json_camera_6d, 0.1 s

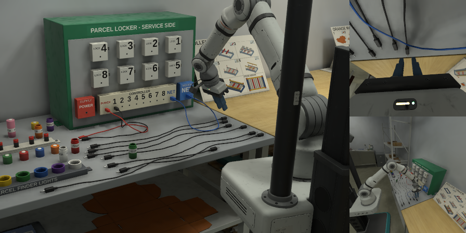R 194 -41 1840, 38 76 52, -56 -26 79, 21. Base. Camera 618, 2 -95 -33
{"arm": {"position": [0.194, -0.041, 1.840], "rotation": [-0.738, 0.592, -0.323, -0.556, -0.263, 0.789], "gripper": 0.021}, "base": [0.000, 0.000, 0.000]}

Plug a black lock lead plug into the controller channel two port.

{"arm": {"position": [0.194, -0.034, 1.844], "rotation": [-0.745, 0.589, -0.312, -0.548, -0.275, 0.790], "gripper": 0.021}, "base": [0.000, 0.000, 0.000]}
